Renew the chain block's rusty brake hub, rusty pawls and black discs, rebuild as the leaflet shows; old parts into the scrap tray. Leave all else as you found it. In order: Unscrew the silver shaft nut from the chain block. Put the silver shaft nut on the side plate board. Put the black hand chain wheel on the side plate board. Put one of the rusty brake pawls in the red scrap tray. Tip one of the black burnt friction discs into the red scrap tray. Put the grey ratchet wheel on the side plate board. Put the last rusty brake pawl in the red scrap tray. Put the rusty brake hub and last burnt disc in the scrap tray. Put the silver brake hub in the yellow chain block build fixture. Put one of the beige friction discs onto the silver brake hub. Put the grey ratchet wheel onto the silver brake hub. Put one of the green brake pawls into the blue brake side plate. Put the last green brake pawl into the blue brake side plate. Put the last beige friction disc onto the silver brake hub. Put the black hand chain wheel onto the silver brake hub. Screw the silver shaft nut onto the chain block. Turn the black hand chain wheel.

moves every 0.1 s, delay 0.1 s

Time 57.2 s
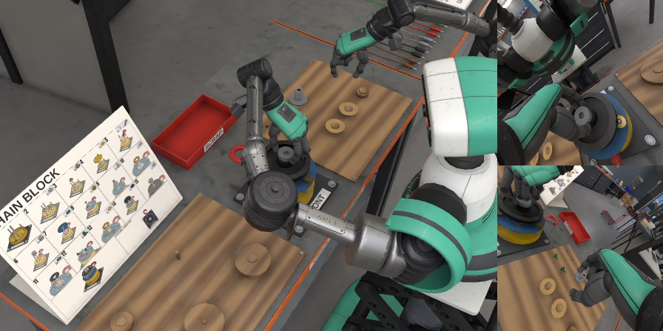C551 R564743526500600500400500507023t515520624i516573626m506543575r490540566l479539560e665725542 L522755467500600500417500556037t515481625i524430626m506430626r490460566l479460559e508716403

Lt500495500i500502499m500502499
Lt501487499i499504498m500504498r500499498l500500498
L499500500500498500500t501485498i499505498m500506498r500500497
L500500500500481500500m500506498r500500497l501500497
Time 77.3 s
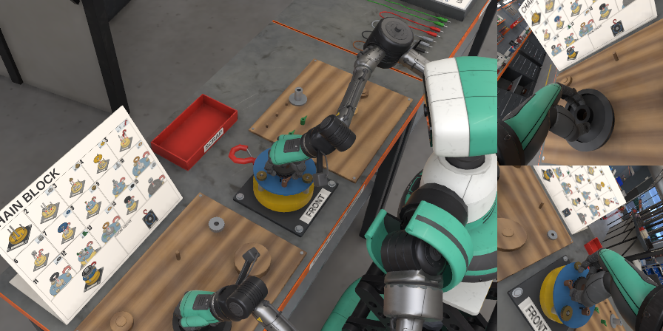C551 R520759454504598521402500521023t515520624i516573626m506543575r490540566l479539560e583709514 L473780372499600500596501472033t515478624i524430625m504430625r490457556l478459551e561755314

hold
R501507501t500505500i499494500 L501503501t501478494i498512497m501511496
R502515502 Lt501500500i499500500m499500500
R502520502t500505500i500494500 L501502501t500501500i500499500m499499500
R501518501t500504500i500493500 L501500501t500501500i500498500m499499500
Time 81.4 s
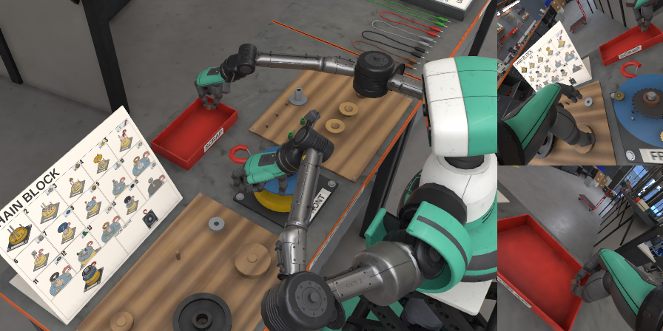C551 R469783538494600502408494538004t515529625i517553626m506545563r490543556l478542551e579735515 L507751439500600500596500472077t515499624i523407626m506408625r490459566l479461559e517708347

R499511499t504516496 L512498522
L512498522
L512498523
R501499499 L512499523
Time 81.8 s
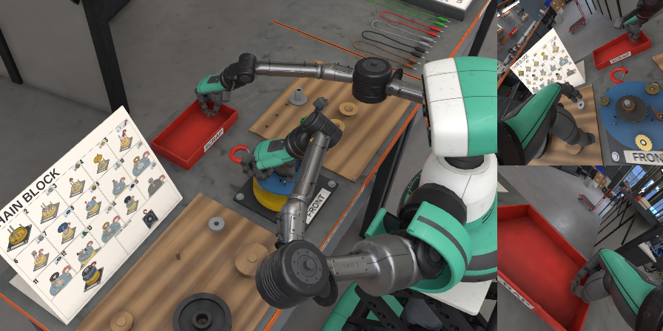C551 R469789538493600503408493538004t517529625i517553626m506545563r490543556l478542551e578738514 L512750448500600500596500472077t515499624i523407626m506408625r490459566l479461559e515701357

L512498523
L512498523e500487526
Rt501516495i501493497 L511500522
L511502520
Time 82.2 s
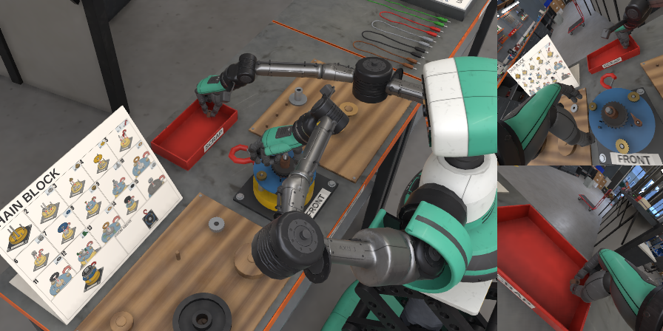C551 R469789538493600503408493538004t518529625i517553626m506545563r490543556l478542551e579738514 L517750457500600500596499472077t515499624i523407626m506408625r490459566l479461559e514696368

L509508516
L507512513
L506516512
L505517510
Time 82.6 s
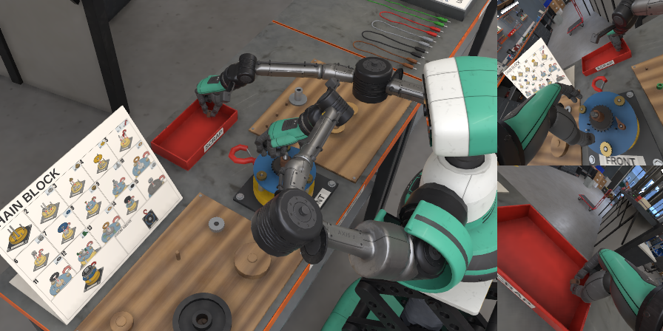C551 R469789538493600503408493538004t517530625i517553626m506545563r490543556l478542551e578738514 L520752464501600500596499472077t515499624i523407626m506408625r490459566l479461559e514695377

L504516507500500501500
L502514503
L501514500e499502503
Rt500516496i501492497 L500514499e499502501
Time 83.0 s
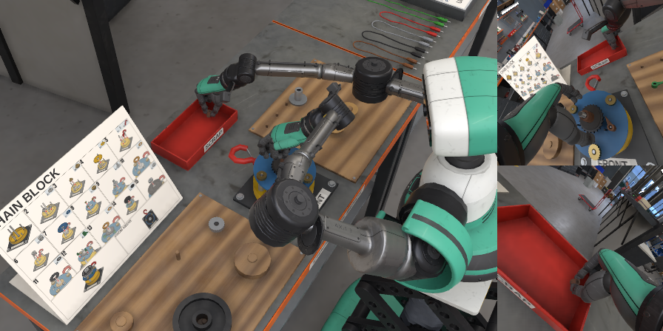C551 R469789538493600503408493538004t517530625i517553626m506545563r490543556l478542551e579738514 L522759467500600500596500472077t515499624i523407626m506408625r490459566l479461559e513696382

Re499497500 L500512499
L500510500
L500508500
L500508500
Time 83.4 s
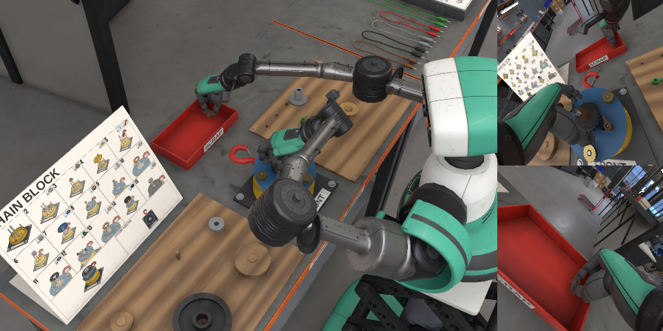C551 R469789538493600503408493538004t516529625i517553626m506545563r490543556l478542551e579737514 L522764467500600500596500472077t515499624i523407626m506408625r490459566l479461559e513697383

L500505500
L500503500
hold
hold
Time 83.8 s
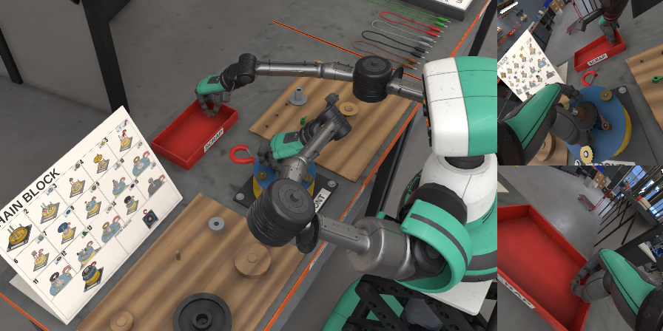C551 R469789538493600503408493538004t516529625i517553626m506545563r490543556l478542551e578737514 L522767467500600500596500472077t515499624i523407626m506408625r490459566l479461559e512698383

hold
hold
L500500500
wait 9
R500499500t500508498i500496499 L501499500t500495500i500503500m500505500
Rt500499500i500501500 L502499500
R500498500 Li500504500m500505500
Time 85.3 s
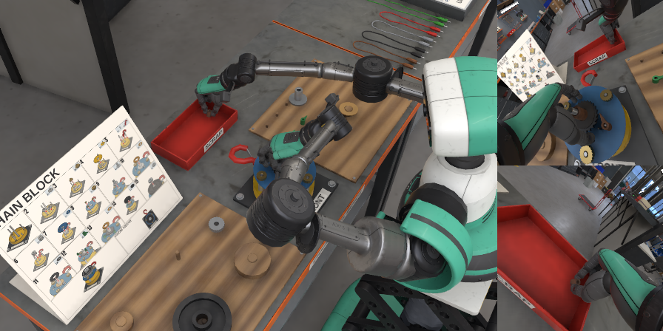C551 R469789538493600503408493538005t516529625i517554626m506545563r490543556l478542551e578737514 L522767467500600500596500472073t515497624i523409626m506410625r490459566l479461559e512698384

R500496500t500498500i500501500 Lt500496500i500504500m500505500
R501485500t500499500i499503501 Lt500496500m500505500
R503473500t500499500i499505501 Lt500496500i500504500m500505500
R510459501t500495499i498515499m500499504r500499504l500499503 Lt499500500i500504500m500501500
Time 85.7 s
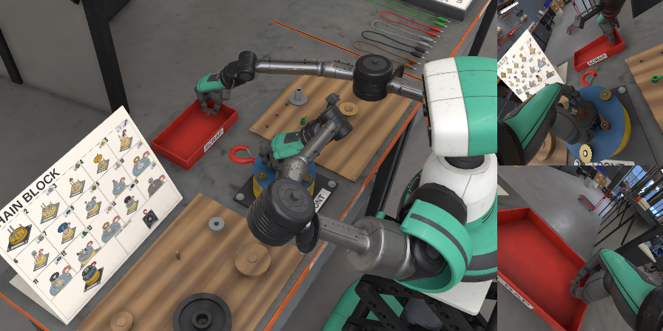C551 R469785538493600503408493538009t516526625i517554626m506545563r490543556l478542551e579736514 L522767467500600500596500472064t515493624i523413626m506415625r490459566l479461559e512698384

R518453501500498500500t500490499i499520499m500498507 Lt500501500
R529452500500493500500t500490499i499518499m500499508r500498507l501498506e530478535 L501500500i500504500
R540459499500487499500t499496500i499509500l500499503 Lt500495500i500501500m500503500
R550470498500481498500t500501500i500502500m500501504r500501503l500500503 Lt501486500i500505500m500507499r500500498l500500498
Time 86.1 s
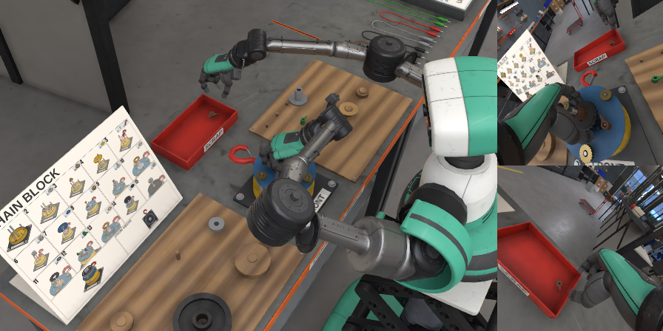C551 R477768538493600503406492532027t516516624i515573626m506543570r490541562l478540555e586729524 L522767467500600500596500472063t515494624i523416626m506416626r490459566l479461559e512698384

R556480497499476498500t500504500m500500502r500500502l500500502 Lt501478498i500509499m500510498r500500497
R559486496499473498500m500500502r500500502 Lt501478498i499510499m500511498l501500497
R560488496500472498500m500500502e550504525 Lt501477497i499512499m500512498r500500497
R559489496500472498500r500499501l501500501e547503519 Lr500500497l501499498
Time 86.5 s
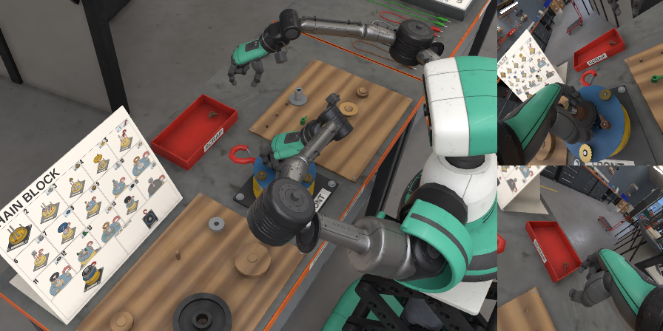C551 R499760536494600501400494501024t516520624i515573626m506543573r490541565l478540558e606728539 L522767467500600500596500472059t515491625i524417625m506417625r490460563l479461557e512698384

R559488496500472497500r500499501e543503514 L500498500l500500498
R559488495499472497500e540504510 L500493500t502478497r500500497l500500498
R559488495500471497500l500499501e537503507 L500487500
R559488495500471498500e534502505 L500478499r500499497l500499498
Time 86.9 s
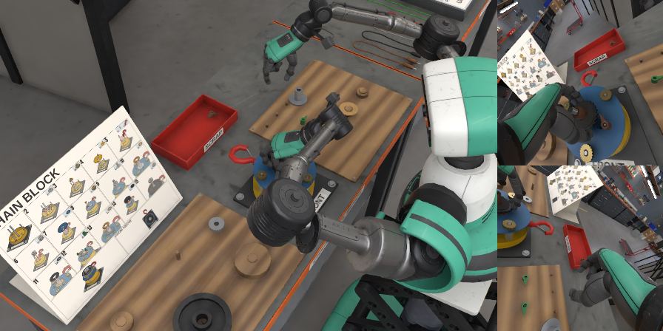C551 R522755535497600500407497464024t516520624i515574626m506543574r490540566l479540559e625729545 L522765467500600500596500472059t515491624i524417625m506417625r490460559l479460554e512698384

R559489495500472498500e533501503 L501472499
R559489495500472498500 L500468500
R557489496501473498500 L498469503r499499499l500499498
R550491496501476498500 L490478512501501500500
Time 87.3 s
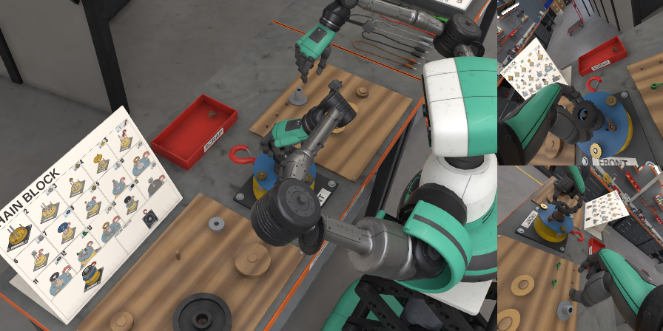C551 R546751533498600500427498431024t516520624i515574626m506543574r490540566l479539560e639730547 L522754467500600500596500472059t515491624i524417625m506417625r490459557l479459552e514694381

R539493497500481498500 L480489523502501500500e500500510
R522496498499489498500 L470501534503501500500r500499499e498504518
L465509540503501500500e497507523
L463513542504502500500e496512526
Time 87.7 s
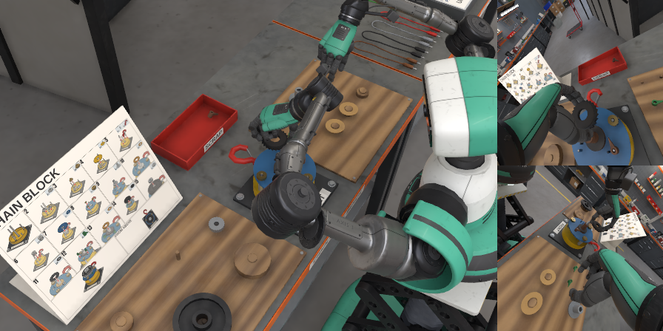C551 R559748532499600500444500417024t516520624i515574626m506543574r490540566l479539560e647730546 L513751477500600503596501471059t515491624i524417625m506417625r490458556l478458551e514694385

L463513543505502501500e496515528
L463513543505502501500e497516528
L463513543505502501500e499516530
L462513543505502501500e501517532
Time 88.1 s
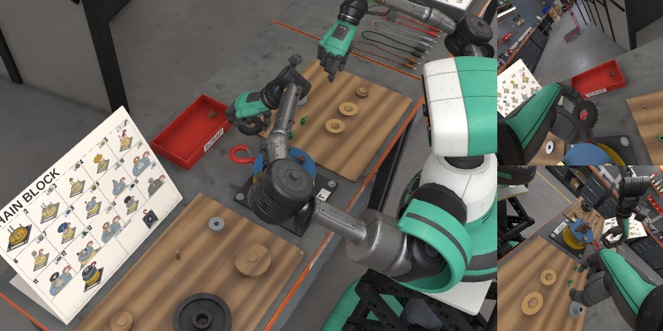C551 R559748532500600500444500417024t516520624i515574626m506543574r490540566l479539560e647729546 L499757495500600507595502468059t515491624i524417625m506417625r490457556l478458551e513699396

L462514543505502501500e503519535
L463515543505502501500e504523535
L464517542505501500500e507527536
L467519538506501500500e509525533
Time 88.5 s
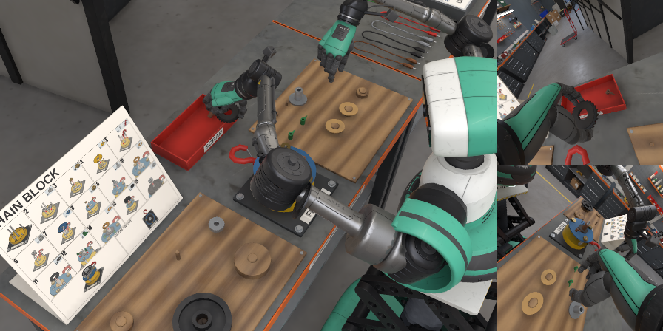C551 R559748532500600500444500417024t516520624i515574626m506543574r490540566l479539560e647730546 L484763512500599513594504466059t515491624i524417625m506417625r490457556l478458551e514707409

L471524534507501500500
L474527531508501500500
R500498500 L475527528510500499500
L481526520514500497500
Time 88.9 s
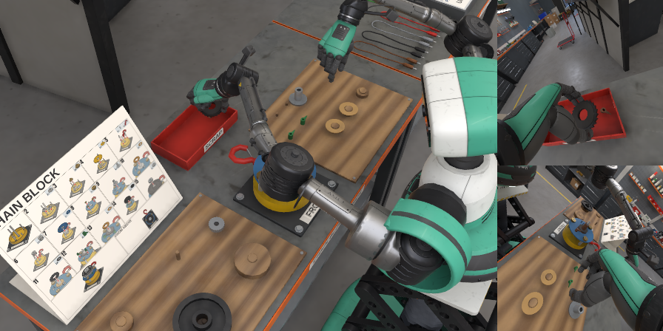C551 R559748532500600500444500417024t516520624i515574626m506543574r490540566l479539560e647730546 L472772526502598521594505465059t515491624i524417625m506417625r490457556l478458551e518719423

L487522512519501495500
L491518504523501493500
L494515500524502492500
L498511498520502493500e485512475
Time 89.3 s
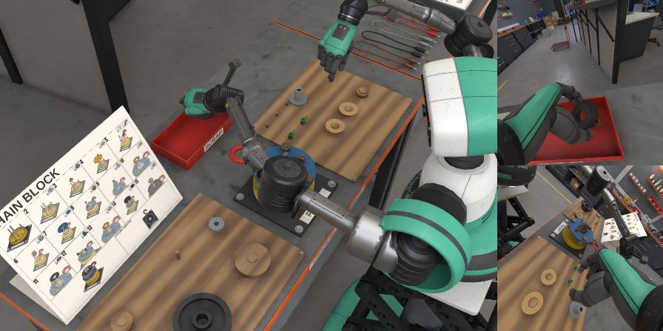C551 R559748532500600500444500417024t516520624i515574626m506543574r490540566l479539560e647730546 L467780531510589545594507466059t515491624i524417625m506417625r490457556l478458551e516728422

L500507498515501495500e490508482
L501503499509500497500e495504490
hold
hold
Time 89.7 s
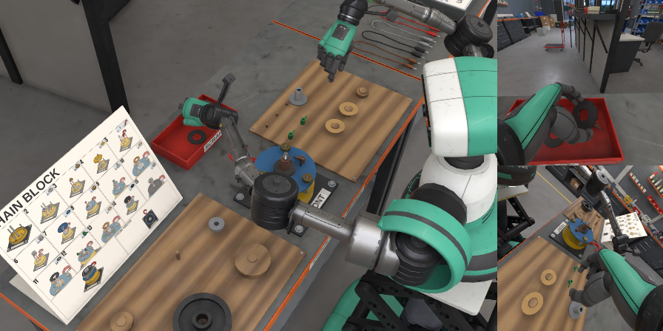C551 R559748532500600500444500417024t516520624i515574626m506543574r490540566l479539560e647730546 L467783531516579560594507466059t515491624i524417625m506417625r490457556l478458551e512732415

hold
hold
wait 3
L503486499498500501500
R499500497501499500500 L507474497494500502500
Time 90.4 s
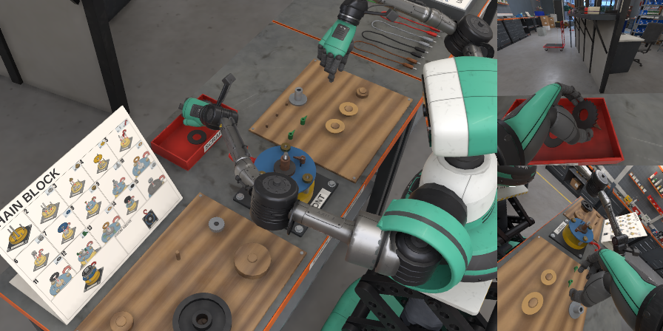C551 R559748532500600500444500417024t516520624i515574626m506543574r490540566l479539560e647730546 L467783531516579560594507466059t515491624i524417625m506417625r490457556l478458551e512733415

R495500484501493502500 L514466490487499504500
R490501469502486503500 L519469481481499506500
R485501456502480504500 L521470472477499508500e502463492
R482502451502477505500e470499500 L520472464476498507500e502463491
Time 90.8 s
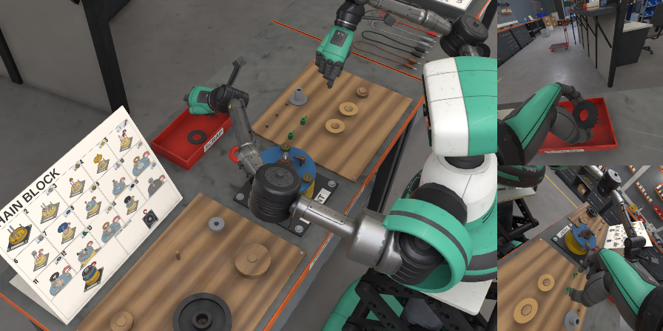C551 R556748524497600501454500411024t516520624i515574626m506543574r490540566l479539560e644730547 L473771526510589544594507466059t515491624i524417625m506417625r490457556l478458551e511723413

R481502448502476505500e467499499 L516477456479497506500e501466482
R481502448502477506500e464500497 L512483449482497504500e497472473
R481502448501477506500e461502495 L508488444485497503500e496477467
R482502448500476506500e458502492 L506491442487497502500
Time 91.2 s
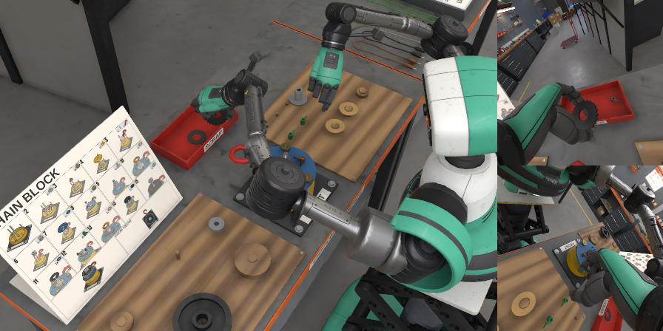C551 R548749504489599502485501401024t516520624i515574626m506543574r490540566l479539560e630730546 L478763507501598519595505468059t515491624i524417625m506417625r490457556l478458551e511710406

R482502449500476505500e456502489 L504495442489497502500
R481503450499477505500e456503486 L503498442491497501500
R480510455499481505500e461504485 L502503442492498500500
R480516461499485504500e467507485 L501508441494499500500
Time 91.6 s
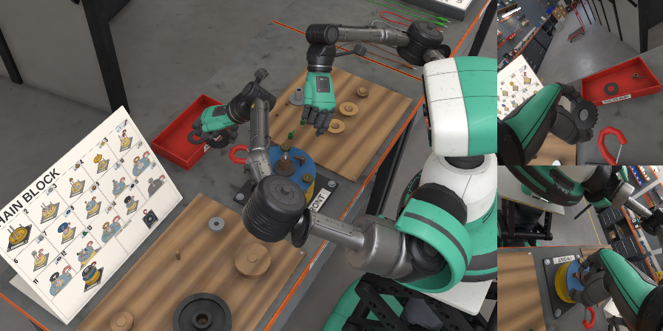C551 R540751483483598497518500402024t516520624i515574626m506543574r490540566l479539560e613731542 L479762484497600506596504471059t515491624i524417625m506417625r490457556l478458551e510704390

R483521473499491503500e476508488 L500513442496499499500
R486522484 L499517443
R492515493 L498519444498500498500
R497506498500500500500 L498519445
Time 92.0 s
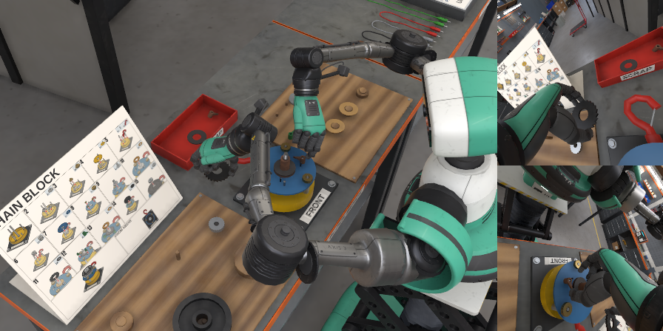C551 R534759473480598494529500404024t516520624i515574626m506543574r490540566l479539560e603734537 L479767461498600502596503472059t515491624i524417625m506417625r490457556l478458551e509706370

L498523446
R501499500 L498528452499500498500
R501499500 L499532467t500478497e509517472
L499532484e503511490
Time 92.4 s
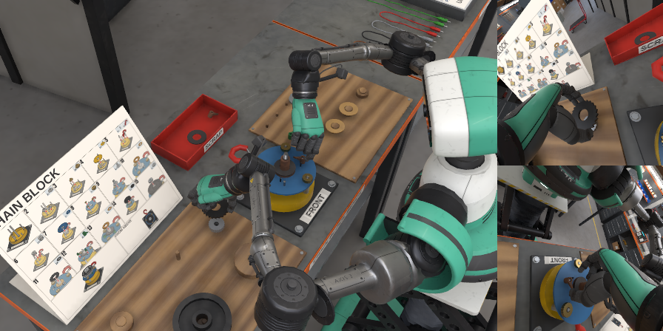C551 R534760473480598494529500404024t516520624i515574626m506543574r490540566l479539560e602734536 L478777440500600501596500472059t515491624i524417625m506417625r490457556l478458551e513715350

L500527496
L500520500
L501510500
L500503499
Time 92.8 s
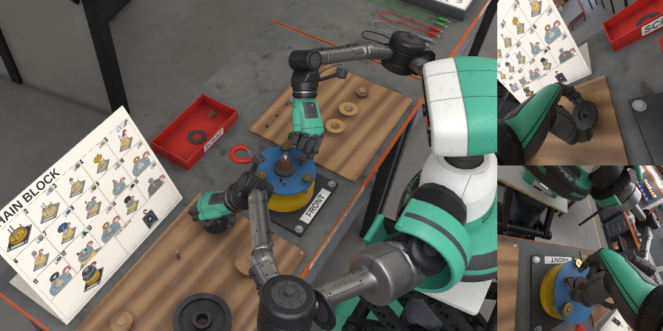C551 R533760473480598494529500404024t516520624i515574626m506543574r490540566l479539560e602734537 L478787438500600500596500472059t515491624i524417625m506417625r490457556l478458551e514719347

hold
hold
hold
R501507499t499505500i499494500 Lt501488500i499506500m500506499
R502515497 Lt500499500i500500501m500501500
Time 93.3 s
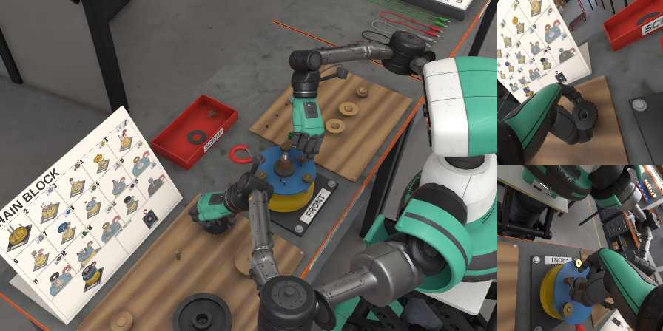C551 R534760473480598494529500404023t516520624i515573626m506543574r490540566l479539560e602734537 L478787438500600500596500472059t514491624i524417625m506417625r490457556l478458551e514719347

R501519498t500505500i500494500 L500500500t500501500i500499500m500499500
R500517499t500504500i500493500 L501497500t500501500i500498500m500498500
R500510500t500504500i501493500 L501484500t500502500i500498499m500498500
Rt500504500i501493500 L501469500t500502500i500497500m500497500
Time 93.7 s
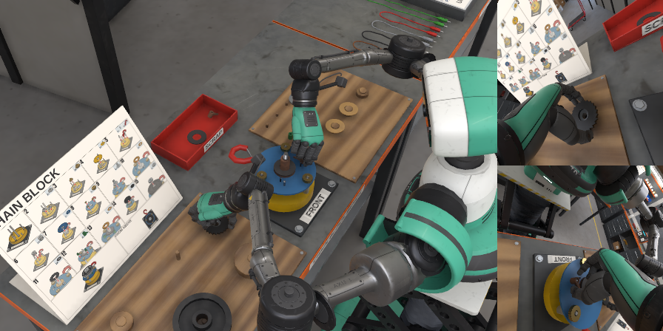C551 R534767473481598494529500404013t515526624i515565626m506543574r490540566l479539560e603738537 L478786438500600500596500472063t515493624i524415626m506415625r490457556l478458551e514719347

Rt500504500i501493500 L501453500t500504500i500495500m500494500r500500503l500501503
Rt500504500i501493500 L502448500m500495500r500501504
Rt500505500i501493500 L503457502t500502500r500502507l501502506
Rt500505500i500497500 L505472503
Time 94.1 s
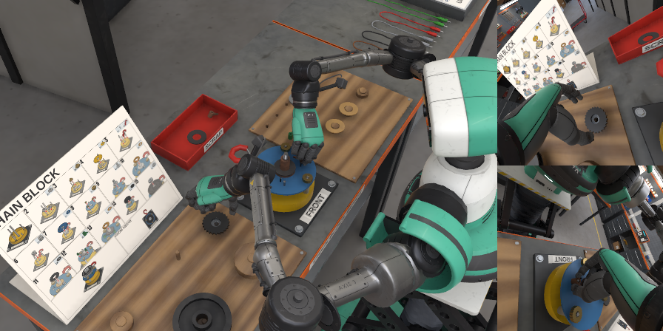C551 R534767472480598494529500404005t515531625i516558626m506543574r490540566l479539560e603738537 L479769438500600501596500472072t515497624i524410626m507410625r490458559l478459553e515716345

Rt500503499i500495498 L506481504r500500503l500500503
Rt500507498i501490496m500500498r500500498l500500499 L506482504r500500502l500500502
Rt501510496i503486494m500500497r500500497l501500497 L506482504r500500502l500500502
Rt501511497m500500497 L506482504e501489505
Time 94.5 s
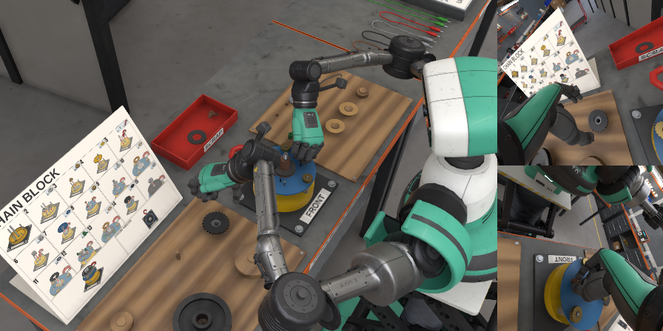C551 R534767472481598494529500404003t515532624i516556626m506543573r490540565l478539559e603738537 L481760440500600500596500472073t514497624i524410626m507410625r490459564l478460558e516713346

R500500501i502487495m500500497r500500497l501501497 L509484506r500500502
R500498501t501511497m500500497r500500497l501501497 L512487508
R500490501m500500497r500500497 L514489509
R499479501500501500500m500500497r500500497l500500498 L513490509
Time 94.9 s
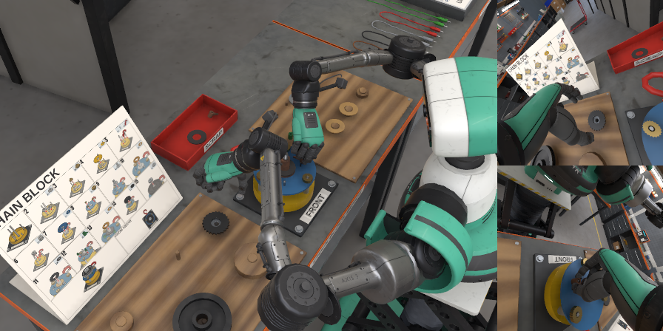C551 R534767472481598494529500404003t515532624i516556626m506544570r490540561l479540555e603738537 L485754442500600500596500472073t514497624i524410626m507410625r490459566l478461559e516710348

R495468504500505500500e498482500 L513490509
R490464509500512499500m500500497r500501497l500500498 L514490509
R480473516499523498500 L515492510
R471488523499533497500m500500497l500501498 L516494510
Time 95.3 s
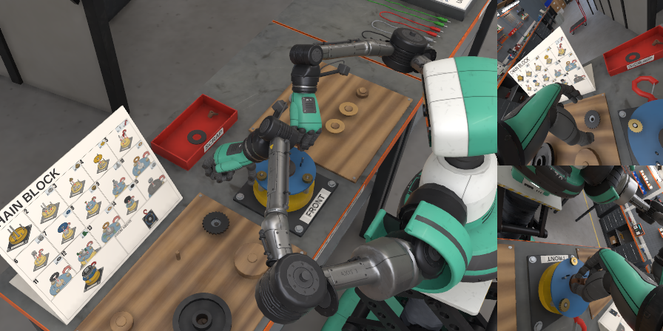C551 R531755475481598496518500402003t515532624i516556626m506544566r491540558l479540553e603732537 L490751446500600500596500472073t514497624i524410626m507410625r490459566l478461559e515706352

R466500528498539496500 L516496511
R465505529498541496500m500501498r499501499l500501499e508493504 L516497511
R464506529497541497500e506492503 L516497511
R464505529497541498500e503492501 L516496510
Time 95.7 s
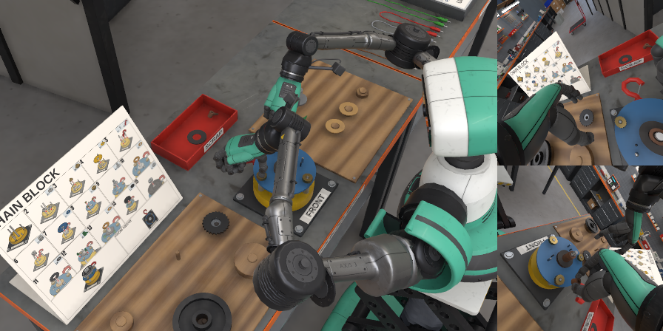C551 R518755486487599503466498406003t515532624i516556626m506544564r490541557l478541551e604730538 L496749450500600500596500472073t514497624i524410626m507410625r490459566l478461559e514704356

R464506529497541499500r500502499l500501500e499493499 L516497510
R464506530497541499500e498492498 L516498511
R464507529496541499500e494492496 L516499511
R464506529496541500500e491492494 L516498511
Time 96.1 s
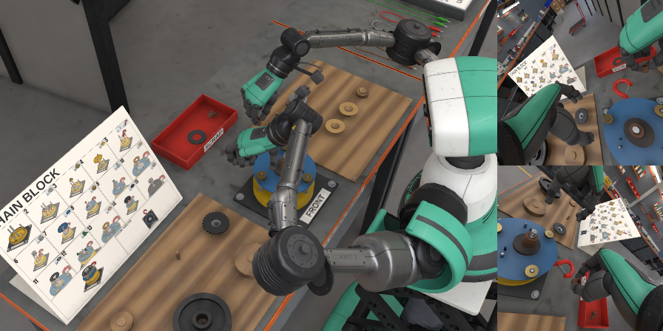C551 R504757498492600505421497439003t515532624i516556626m507545563r490543556l478542551e604726537 L503748454500600500596500472073t514497624i524410626m507410625r490459566l478461559e514700361

R464506529496541500500e487491491 L516497510
R464506529497541501500e484491488 L516497510
R464508530497540501500e479492484 L517498510
R464511531497539502500e474494480 L517499511500500500500
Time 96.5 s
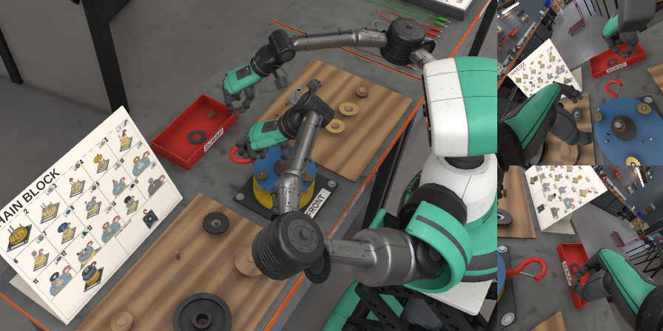C551 R490760510495600503401495491003t515532624i516556626m507545563r490543556l478542551e598723534 L509747459500600500596500472073t514497624i524410626m507410625r490459566l478461559e514697367

R465520532497533502500 L516499511
R466529532499525502500 L516498511
R471540531500515501500 L516499510
R477545526 L515500510e504491514
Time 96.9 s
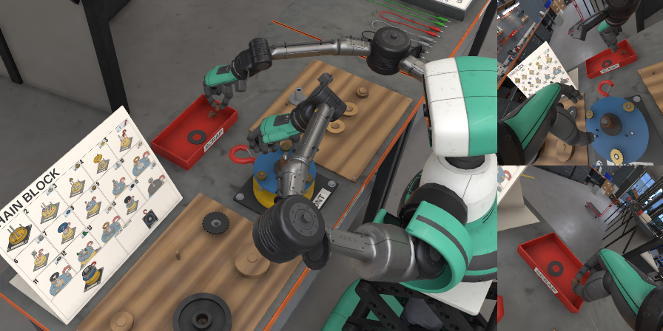C551 R476768522494600502405494532003t515532624i516556626m507545563r490543556l478542551e588723525 L516747463500600500596500472073t514497624i524410626m507410625r490459566l478461559e515694373

R486546517 L511503508e503494511
R493542508 L508505505
R498532502 L506508503
R500522500 L504508502
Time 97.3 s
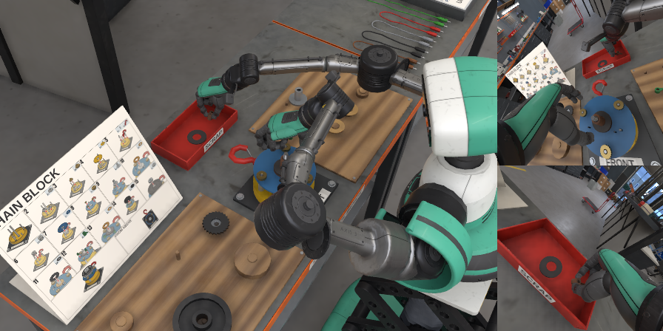C551 R471785529494600502406494534003t515532624i516556626m507545563r490543556l478542551e582733519 L520749466500600500596500472073t514497624i524410626m507410625r490459566l478461559e515692377

R500511500 L504509502
R500504500 L504508502
L503506502
L502502501
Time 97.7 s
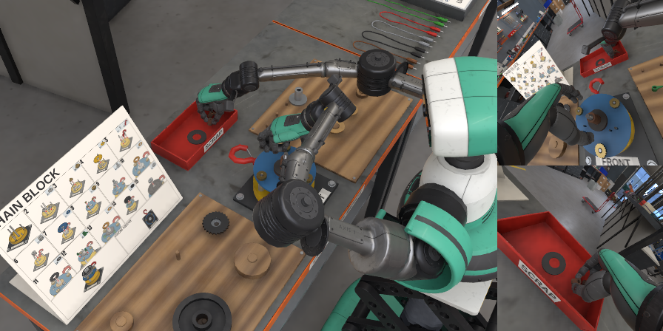C551 R470789529494600502406493534003t515532624i516556626m507545563r490543556l478542551e581736518 L522752467500600500596500472073t514497624i524410626m507410625r490459566l478461559e515693380

hold
hold
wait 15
Rt500506498i501494498 L500510500t501495500i500504500m500505500
R500499500t500499500i500499500 L500520500
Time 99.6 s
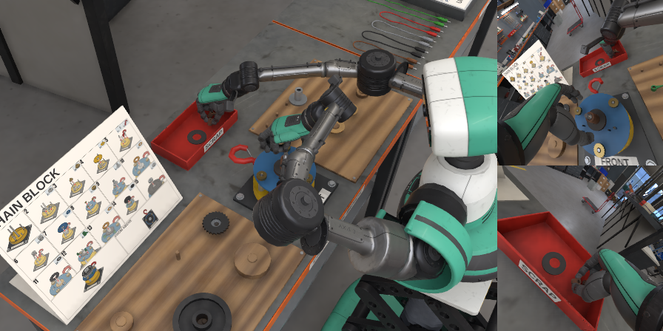C551 R471789529494600502406493534003t515532624i516556626m507545563r490543556l478542551e582736518 L522752467500600500596500472073t514497624i524410626m507410625r490459566l478461559e515693380

R500499500i500501500 L501526500t500495500i500504500m500505500
R500496500t501499500i500502500 L500523500t500495500i500504500m500505500
R501486499t501499500i500502500 L500515500t500495500i500504500m500505500
R502474498t500498500i499503500 Lt500495500i500504500m500505500
